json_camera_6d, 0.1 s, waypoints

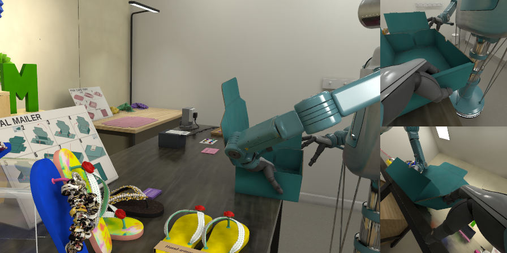R 492 125 1446, -69 72 -8, -65 -67 -36, 92, tips 15 -7 124, 21 100 126, 4 101 126. L 297 211 1118, 50 86 -13, -39 9 -92, 6, tips 18 -37 124, 21 -57 125, 4 -58 125. Base. Camera 1337, 4 -98 -19
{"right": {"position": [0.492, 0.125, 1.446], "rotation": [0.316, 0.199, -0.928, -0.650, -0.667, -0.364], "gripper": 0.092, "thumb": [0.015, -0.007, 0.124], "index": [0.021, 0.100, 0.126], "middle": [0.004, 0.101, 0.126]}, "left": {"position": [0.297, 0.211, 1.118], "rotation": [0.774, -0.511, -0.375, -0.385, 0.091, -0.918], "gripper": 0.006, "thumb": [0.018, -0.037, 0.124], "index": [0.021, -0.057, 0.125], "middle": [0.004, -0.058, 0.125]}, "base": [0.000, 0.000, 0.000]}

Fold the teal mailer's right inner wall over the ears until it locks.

{"right": {"position": [0.481, 0.107, 1.428], "rotation": [0.380, 0.194, -0.905, -0.673, -0.613, -0.414], "gripper": 0.085, "thumb": [0.015, 0.002, 0.126], "index": [0.021, 0.098, 0.127], "middle": [0.004, 0.099, 0.126]}, "left": {"position": [0.300, 0.219, 1.117], "rotation": [0.760, -0.534, -0.371, -0.392, 0.079, -0.917], "gripper": 0.001, "thumb": [0.016, -0.045, 0.121], "index": [0.021, -0.051, 0.122], "middle": [0.004, -0.056, 0.124]}, "base": [0.000, 0.000, 0.000]}
